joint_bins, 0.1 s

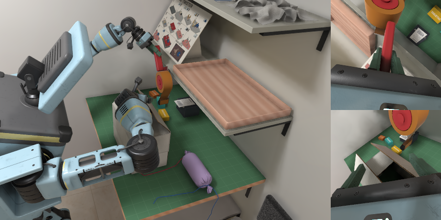R joints 122 13 -91 103 -127 43 56, 519 155 1143, 52 71 -48, 81 -58 1, 110. L joints 118 45 -56 66 -90 78 -147, 678 330 1268, 62 -44 -65, 0 83 -56, 22. Torso joints 447. Base. Camera 149 -892 1861, 36 73 -58, 92 -39 7

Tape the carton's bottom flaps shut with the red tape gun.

126 129 128 129 125 128 129 254 128 127 128 131 127 127 132 0 128 128 128 128
